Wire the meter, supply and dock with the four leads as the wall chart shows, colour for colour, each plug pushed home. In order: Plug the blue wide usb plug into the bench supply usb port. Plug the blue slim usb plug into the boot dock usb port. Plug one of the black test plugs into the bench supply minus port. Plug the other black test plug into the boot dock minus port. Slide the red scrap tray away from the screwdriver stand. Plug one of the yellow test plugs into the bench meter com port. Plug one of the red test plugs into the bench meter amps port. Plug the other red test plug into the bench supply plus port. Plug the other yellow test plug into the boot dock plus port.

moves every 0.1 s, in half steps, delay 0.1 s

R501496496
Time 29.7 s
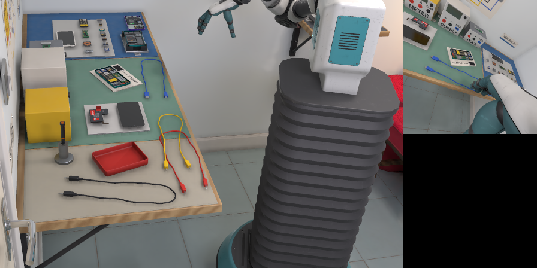C534 R532704720500600500400500509096t515488623i521606624m504606625r487607622l472604602e604697765

hold
Ri501500500r500489501l500498501
R499498498i502500500m501500500r500458494l502476507
Ri502500500m502500500r502437467l506446496
Rm502500500r503449447l507439468
Rr502476456l505461455
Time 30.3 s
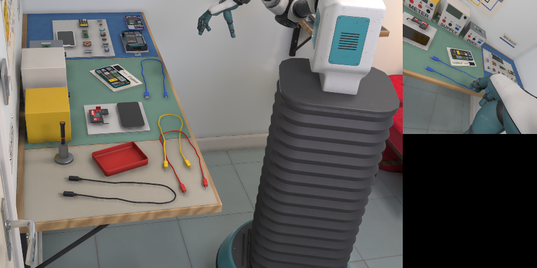C534 R532704720500600500400500509096t515488623i523605624m505606625r488563614l474577609e604697765

Rr501496479l501489465
Rl500501483
Rt500501500i501499500m500499500r500501495
R499502509500502500500t500512501i501485501m500488500r500501496l501500497
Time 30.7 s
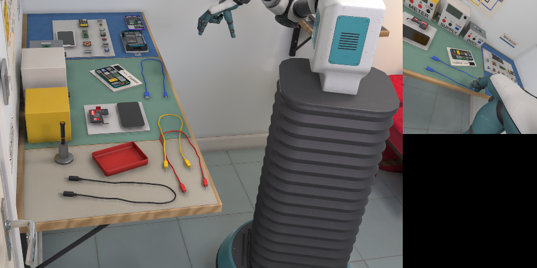C534 R532704720500600500400500509096t515488623i523606624m506606625r490539570l478539563e604697765

R497512527502506499500i500485501
R494528560501518496500t500514501i500487500m500488500
R489546593499536492500t500512500i500489500m500488500
R486556615497552492500t500513500i500488500m500488500
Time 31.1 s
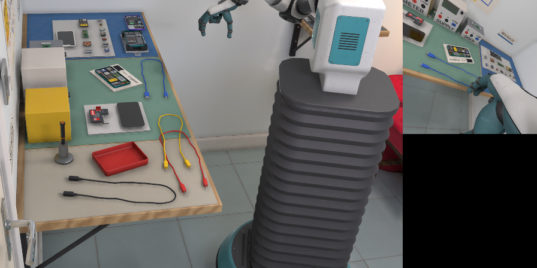C534 R531709728502600500402502517074t515502624i524589625m506593625r490540566l479539560e612689771

R485560622497558497500t500513500i500488500m500488500
R488558621499560503500t500512500i500488500m500488500
R492558624500560506500t500510500i500490500m500488500
R495550610499554509500t500509500i500495500m500489500
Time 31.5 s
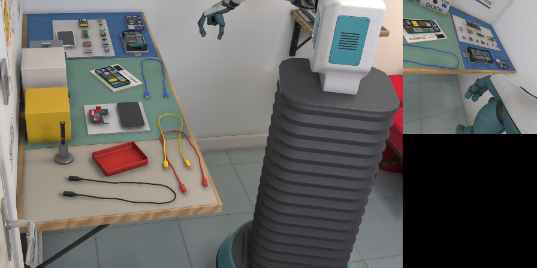C534 R529720750504600497413505550047t515516624i524576625m506579625r490540566l479539560e619681775

R497542592500544513500t500502500i500497500m500495500
R498528560502528510500t500503500i500498500m500497500
R499512528502514506500t500504499i500496499m500497499r500500499l500500499
Rt501516496i499492498m500492497r500500497l500500498
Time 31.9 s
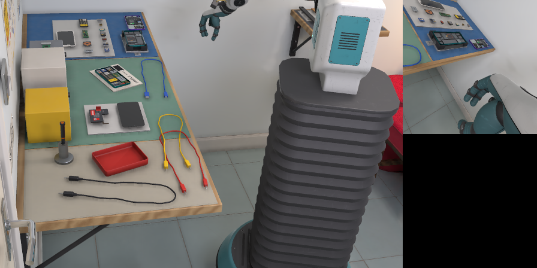C534 R528729769496600496432500574032t515522625i524569625m506570625r490540566l479539560e623674777

Rt500506499i500497500m500497499r500500499l500500499
Rt500497501i500503501m500502501r500500501l500500501
Rl500500501
hold
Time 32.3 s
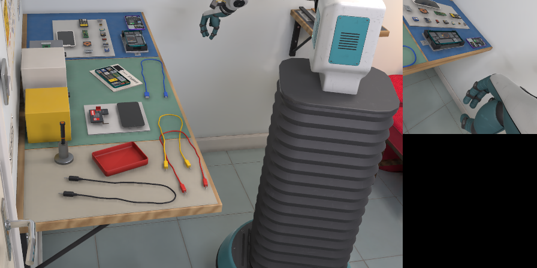C534 R528729770495600496434499575020t515530623i524565625m506565624r490540565l479539559e623674777

R498496494
R498494494
hold
R501496496
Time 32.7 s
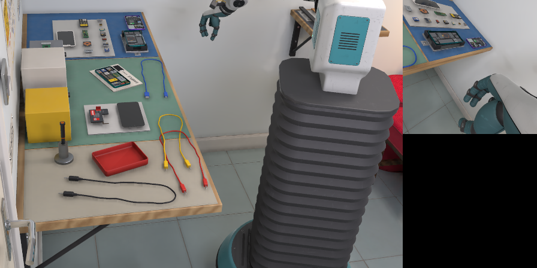C534 R528729770495600496434499575028t515525624i524569625m506568625r490540566l479539560e623675777

hold
hold
B500500501
B500499507
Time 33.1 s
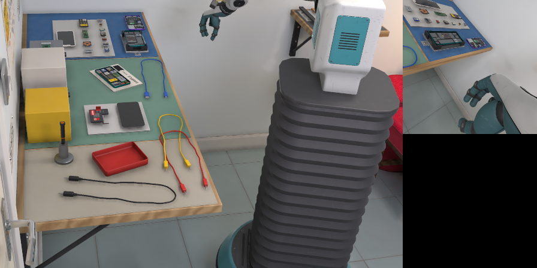C534 R528729770495600496434499575028t515525624i524569625m506568625r490540566l479539560e623675777

B499497517
B498494529
B497492540
B497491550
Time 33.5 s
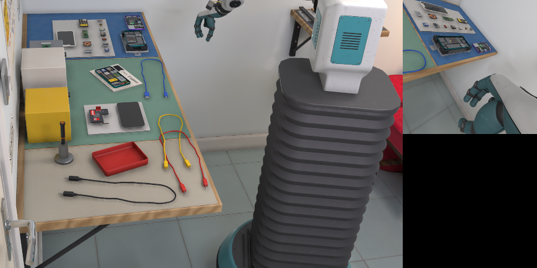C534 R521729765495600496429499571028t515525624i524569625m506568625r490540566l479539560e617675778

B497489560
B496487567
B496486573
B496486577
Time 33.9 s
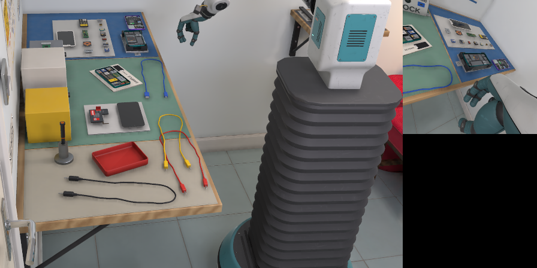C534 R504729750496600495418499557028t515525624i524569625m506568625r490540566l479539560e598675780

B496485580
B495485581
B496485580
B496486577
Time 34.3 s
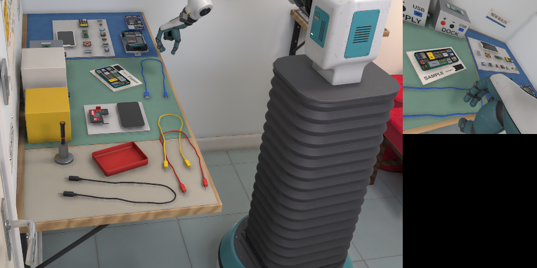C534 R487729726497600495407500536028t515525624i524569625m506568625r490540566l479539560e571675777

B496486573
B496488565
B497489558
B497491549
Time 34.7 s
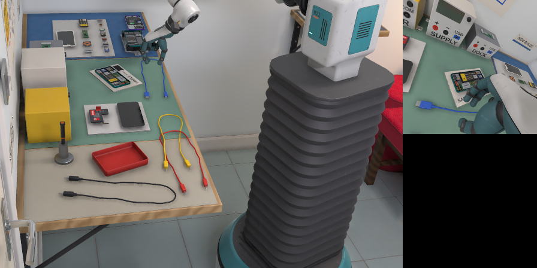C534 R476729702499600494401500516028t515525624i524569625m506568625r490540566l479539560e547675769

B498493540
B498495528
B499497516
hold
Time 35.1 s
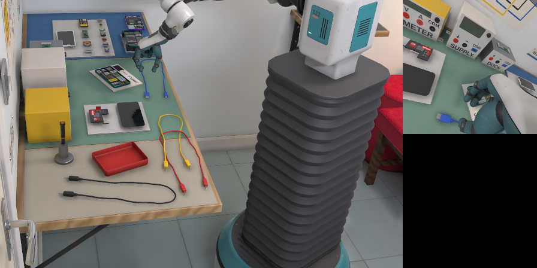C534 R473729689499600494400500506028t515525624i524569625m506568625r490540566l479539560e535675762

hold
hold
hold
hold
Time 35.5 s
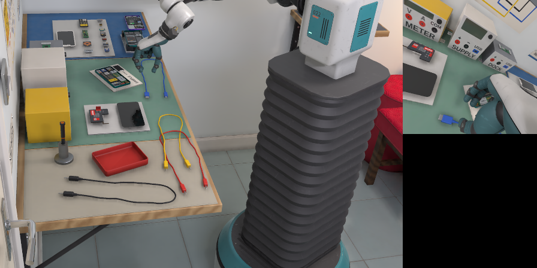C534 R473729689499600494400499505028t515525624i524569625m506568625r490540566l479539560e534675762

R501524502499500498500
R502552506
R503564503499500498500
R503554501
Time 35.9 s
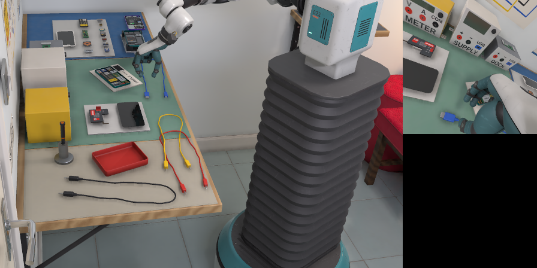C534 R473736689500600494400501505028t515525624i524569625m506568625r490540566l479539560e535678762

R502532499
R502512499500502500500
hold
R501496497500500500500
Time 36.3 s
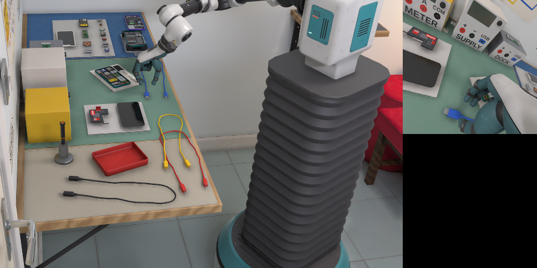C534 R473742690501600493400501506028t515525624i524569625m506568625r490540566l479539560e537684761

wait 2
R499516498
R499536498
R501546497
R502540499500502500500
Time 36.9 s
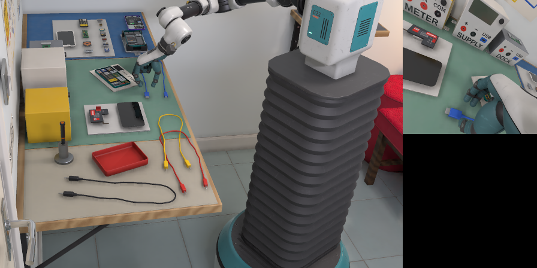C534 R473745689501600493400501506028t515525624i524569625m506568625r490540566l479539560e538688760

R502530499
R502520499
R501508497
hold
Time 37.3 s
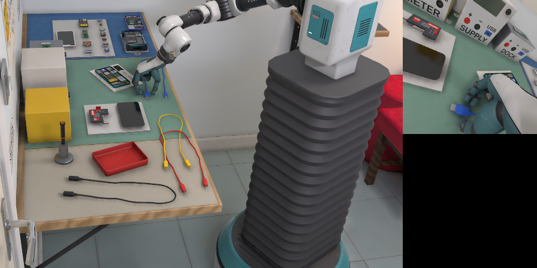C534 R473752690501600493400501506028t515525624i524569625m506568625r490540566l479539560e541694758

Rm501501501
Rt500505500i500495500m501497501
Rm500496501
Rt500505500i500495500
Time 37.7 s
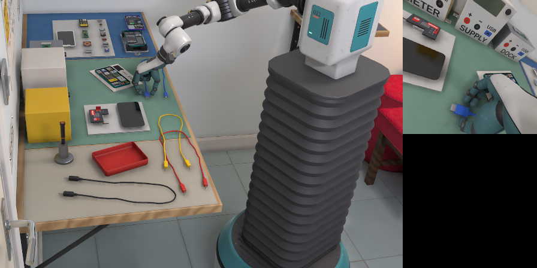C534 R472752690500600494400501506024t515527624i524566626m507567625r490540566l479539560e541694758

Rt500504500i500495500m500495500
Rt500504500i500495500m500495500
Rt500504500i500494500
Rt500502500i500496500m500496501
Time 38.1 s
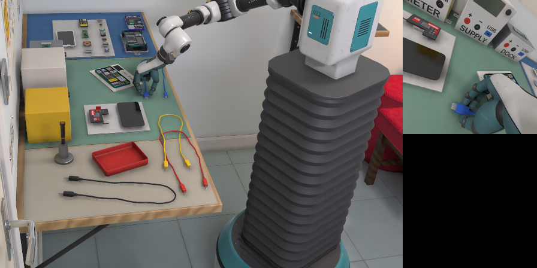C534 R472752689500600493400501506015t515532625i524561626m506562625r490540566l479539560e541694758

Rt500499500i500499500m500496501
Ri500500499m500495500
Rt500506499i499496499m500499500
Rt501512497i499494498m500499499r500500498l500500498
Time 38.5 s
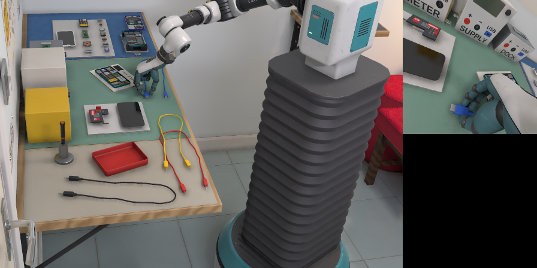C534 R472752689500600493400500506014t515530625i524559626m506558625r490540566l479539560e541694758

Rt501515496i499492498m500497498r500500497l501500497
Rt501513496m500496498
Ri498492497r500500497l501501497
Rr500500497
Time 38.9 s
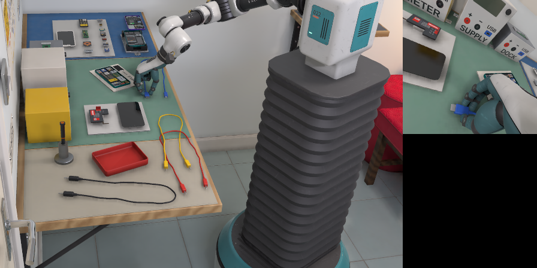C534 R473752689500600493400501506011t515533624i524559626m507558625r490540563l479539557e541694758

Rm499496498l500500498
Ri499492498r500500497l500500498
hold
R502490499500504500500m500497499r500501497l500501498
R503472501497512499500
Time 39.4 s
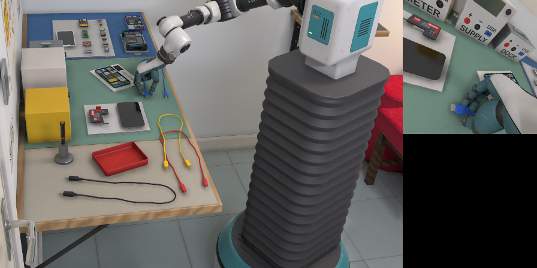C534 R473752689500600493400501506010t514533624i524558626m506558624r490540560l479540554e541694758

R499452509495528498500
R496438525494546496500t502513496r500501498l500501498
R495440538494558494500
R495454546492564495500
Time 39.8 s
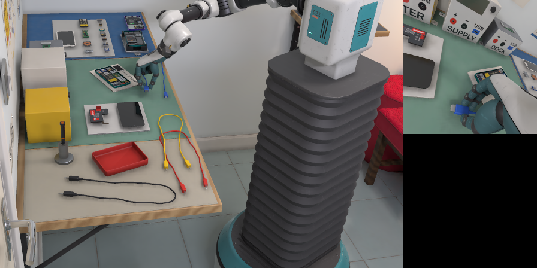C534 R472745692500600490403503524010t514533624i524559626m506558625r490541557l478541552e538689759

R500470547490566495500m500496498r499502499
R501478544490566495500
R500482542490566495500
R500486540489564498500
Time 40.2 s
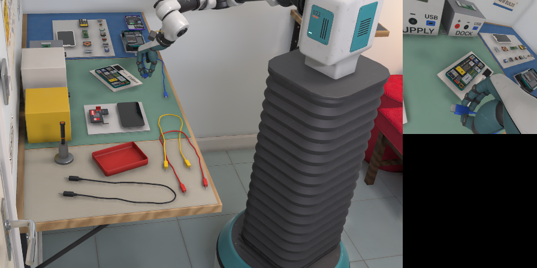C534 R471738701498599484423509564010t514534624i525559626m506558625r490543556l478542551e535683760

R500488542490566502500
R500490542492566501500
R501490544492566503500
R501492544493566505500
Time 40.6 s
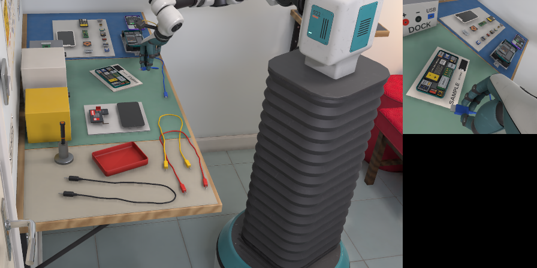C534 R471736709490597479459515590010t514534624i525559626m506558625r490543556l478542551e534681760

R499492551496566506500
R498492554496566506500
R498492554498560507500
R500492547500552506500
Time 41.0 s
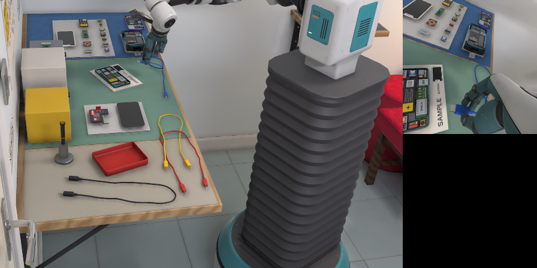C534 R470735720477596482502519598010t515534624i525559626m506558625r490543556l478542551e534679760

R501494533501536504500
R502496516501520502500
hold
R501496497
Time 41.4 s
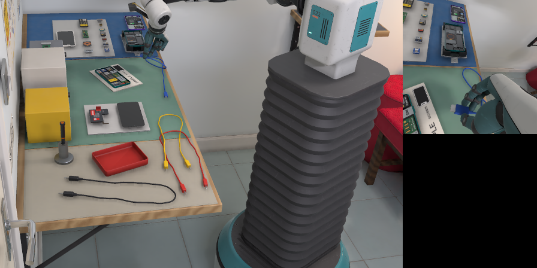C534 R469734727470595490528519594010t515534624i525559626m506558625r490543556l478542551e533677761

hold
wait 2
B500498503
B500493512
B499485524
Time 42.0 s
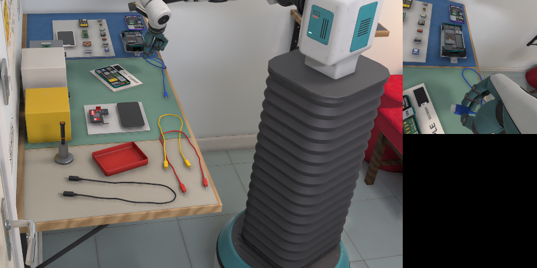C534 R469734727470595490528519594010t515534624i525559626m506558625r490543556l478542551e533677761

B499478536
B500470548
B500465557
B500460565
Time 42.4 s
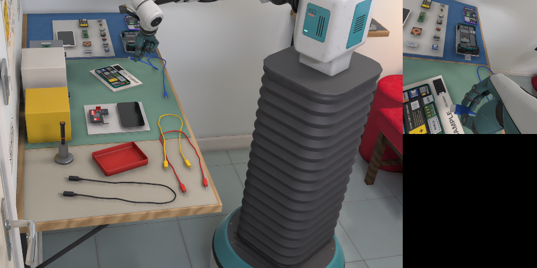C534 R459734718471595487518519596010t515534624i525559626m506558625r490543556l478542551e519677758

B500457570
B501456573
B501455574
B500457571
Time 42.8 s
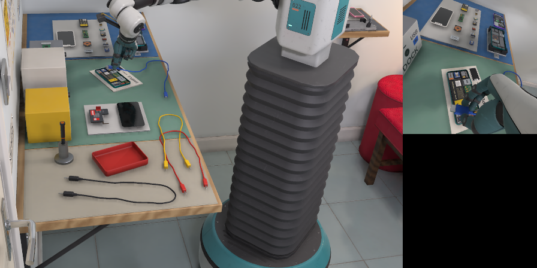C534 R441734698475595481499519598010t514534624i525559626m506558625r490543556l478542551e493677748

B500460566
B500464560
B500469550
B500475540
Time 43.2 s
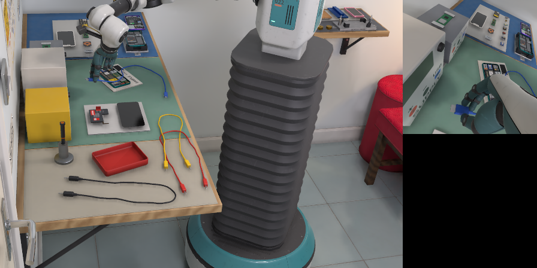C534 R428734674479595477480519596010t514534624i525559626m506558625r490543556l478542551e469677734

B500483528
B499491515
hold
hold
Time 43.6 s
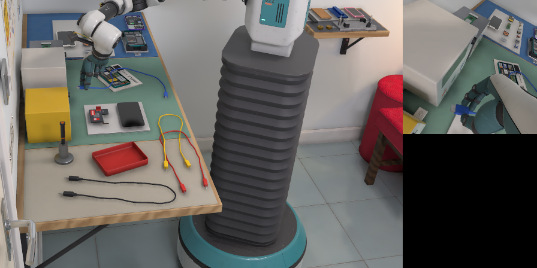C534 R423735662481595475471519594010t514534624i525559626m506558625r490543556l478542551e459677726

hold
hold
hold
hold
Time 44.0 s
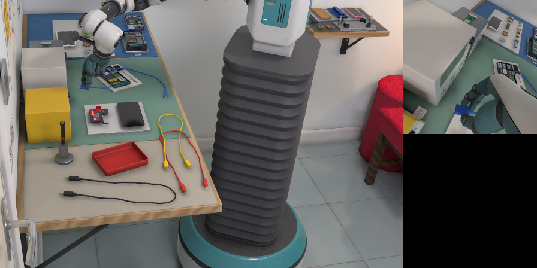C534 R424734663481595475471519594010t514534624i525559626m506558625r490543556l478542551e459677726

hold
hold
hold
R502486499e500490500
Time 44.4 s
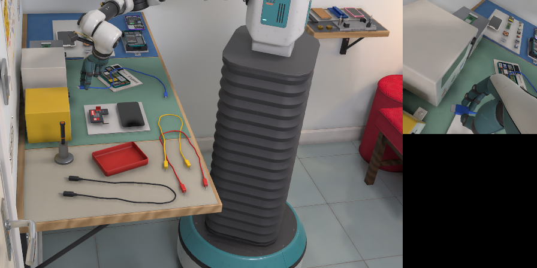C534 R424734663481595475471519594010t514534624i525559626m506558625r490543556l478542551e459677726

R502470499e503476501
R500450500e503460501
R503442501e503454501
R503444501e503456501
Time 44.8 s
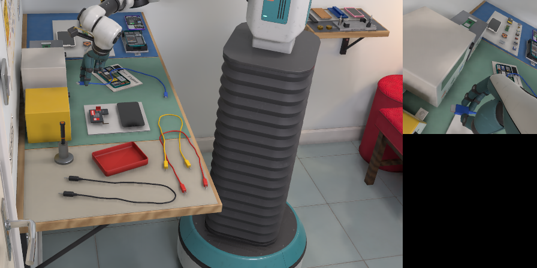C534 R424729663481595475471519594010t514534624i525559626m506558625r490543556l478542551e459673726

R504452499e503460501
R502464499e504468499
hold
hold
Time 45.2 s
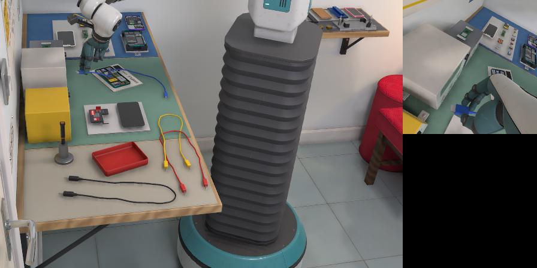C534 R424719663481595475471519594010t514534624i525559626m506558625r490543556l478542551e459664726

hold
hold
R502492499
hold
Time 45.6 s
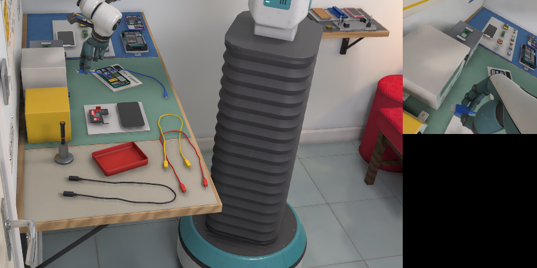C534 R424720663481595475471519594010t514534624i525559626m506558625r490543556l478542551e460664726

R503502509503502503500
R506518534507504508500
R505538562513506512500
R501554587520508514500
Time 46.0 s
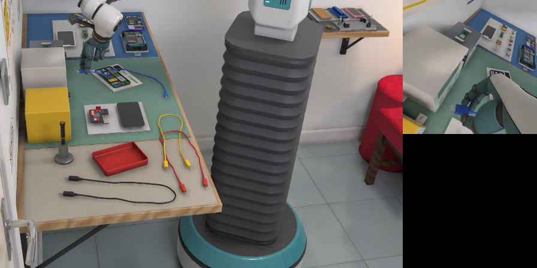C534 R424721665479595477472516595010t514534624i525559626m506558625r490543556l478542551e459663728

R494566596522508515500
R484574593519508517500
R477568572512506515500
R473552537505502509500
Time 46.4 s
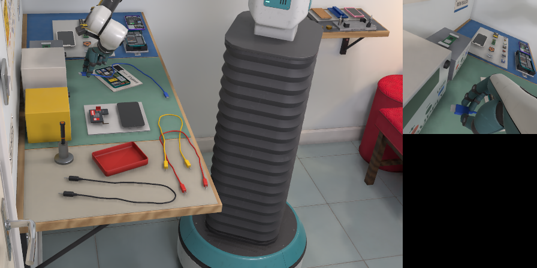C534 R422734684468594491476501597010t515534624i525559626m506558625r490543556l478542551e460660733

R476530509499500504500
R489510498499500503500
hold
hold
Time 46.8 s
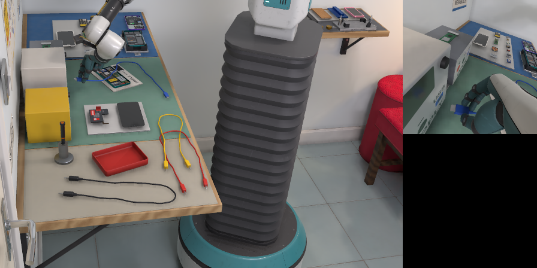C534 R417742689463593492477499597010t514534624i525559626m506558625r490543556l478542551e462665735

R502496499
hold
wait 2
R499496498
hold
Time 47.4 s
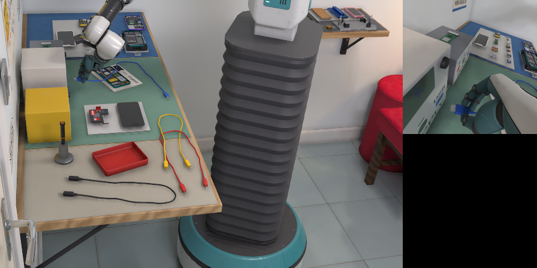C534 R417742689463593493477499597010t514534624i525559626m506558625r490543556l478542551e462665735

hold
hold
R501496504 B500500501
R503496514500502500500 B500500505
R501496525500504500500 B500500510
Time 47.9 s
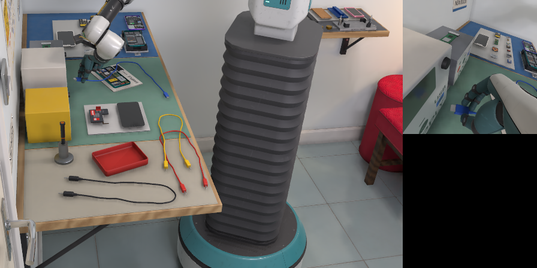C534 R417742689463593493477499597010t514534624i525559626m506558625r490543556l478542551e462665735

R501496532500506500500 B500500514
R499496532500506500500 B500500515
R499496528500506500500 B500500514
R500496519 B500500509
